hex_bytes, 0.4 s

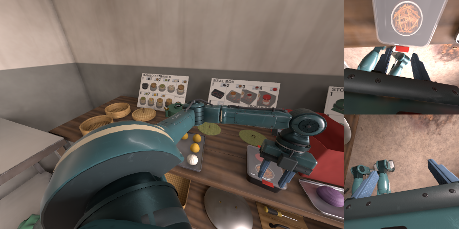R 458 282 -302, 0 100 0, 42 0 -91, 110. L 329 374 224, -9 99 -14, 82 -1 -58, 44. Base. Head 65 30. Camera 457, 0 50 87, 100 0 0

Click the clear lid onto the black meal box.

80080080080080080000091F7D271D8D5893DDF99F800800800800800
